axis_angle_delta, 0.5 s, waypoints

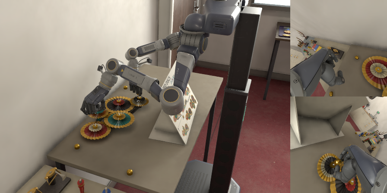R 417 59 886, 0 0 -100, -59 80 0, 12, tips 17 28 107, 17 65 108, 6 45 63, -10 42 56, -22 41 51. L 443 480 1003, -1 0 -100, -54 -84 0, 19, tips 16 -23 107, 17 -71 108, 6 -43 74, -10 -40 66, -21 -39 59. Base. Camera -201 1402 1735, 34 -79 -50, -92 -40 0

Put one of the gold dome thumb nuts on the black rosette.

right position: 0.1 -0.2 0.0; gripper: 0.0; thumb: 0.1 0.7 -0.3; index: 0.2 -0.9 -0.4; middle: 0.0 0.0 0.0; ring: 0.0 0.1 -0.1; little: 0.0 0.0 0.0
left position: 0.0 0.0 0.0; thumb: 0.0 0.0 0.0; index: 0.0 -0.1 0.0; middle: 0.0 -0.1 -0.1; ring: 0.0 0.0 0.0; little: 0.1 0.0 -0.1
base: 0.0 0.0 0.0
